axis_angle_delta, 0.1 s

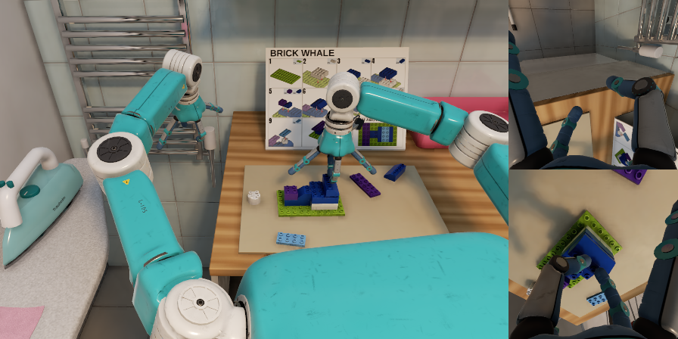R 493 -46 94, 0 2 -100, -99 12 1, 11, tips 0 -13 123, 97 0 108, 0 12 124, -97 0 108. L 682 280 139, 36 0 -93, 77 56 30, 46, tips 0 30 123, 96 0 108, 0 -30 123, -96 0 109. Base. Camera -261 229 667, 81 -10 -58, -13 -99 -1

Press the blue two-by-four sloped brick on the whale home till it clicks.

right position: 0.0 0.0 0.1; rotation: -0.96 0.27 -0.07 0.6; gripper: 0.2; thumb: 0.0 0.5 0.0; index: 0.0 0.0 0.0; middle: 0.0 -0.6 0.0; ring: 0.1 0.0 0.0
left position: 0.0 0.0 0.0; gripper: 4.6; thumb: 0.0 0.0 0.0; index: -0.1 0.0 0.1; middle: 0.0 0.0 0.0; ring: 0.0 0.0 0.0
base: 0.0 0.0 0.0
